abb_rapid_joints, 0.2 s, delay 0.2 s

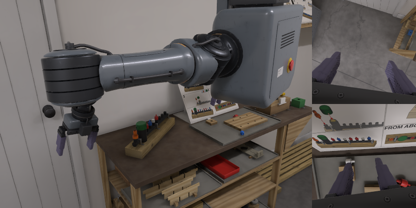R joints 72 86 -103 96 -44 -5 -70, 409 -550 113, 27 3 -96, -21 -97 -9, 46. L joints 123 82 -130 127 -75 -19 -58, 407 433 269, 31 15 -94, -15 -97 -21, 94. Torso joints 756. Base. Camera -290 824 692, 61 -71 -36, -77 -64 -5
T_ROB_R: MoveAbsJ [72.1,86.1,-102.9,95.9,-43.9,-4.7,-69.5], vmax, fine, tool0;
T_ROB_R: g_MoveTo 46.4;
T_ROB_L: MoveAbsJ [123.4,81.8,-129.6,126.9,-75.1,-19.1,-58.0], vmax, fine, tool0;
T_ROB_L: g_MoveTo 94.0;
Set_torso [755.7];
Set_base [0.0,0.0,0.0];

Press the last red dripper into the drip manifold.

T_ROB_R: MoveAbsJ [68.8,86.2,-103.5,86.0,-54.1,0.9,-72.3], vmax, fine, tool0;
T_ROB_L: MoveAbsJ [123.4,81.8,-129.6,126.9,-75.2,-19.1,-57.9], vmax, fine, tool0;
Set_base [0.2,0.1,0.0];
